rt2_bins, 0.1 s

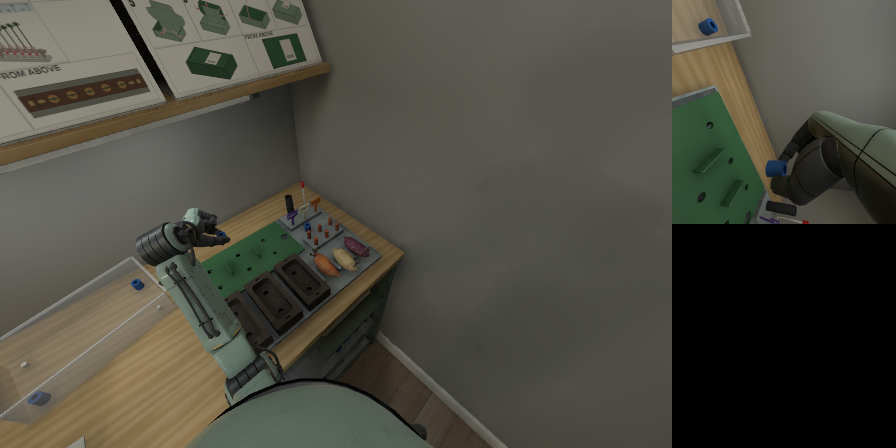R 699 171 176, 36 -53 -76, 86 51 5, 10, tips 19 36 148, 21 75 150, 8 54 75, -14 51 67. Base. Camera 108 -22 748, 68 -19 -71, -27 -96 0

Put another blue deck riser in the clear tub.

0 121 147 128 129 128 119 255 129 128 128 128 129 128 128 128 128 128 128 128 128 128 128
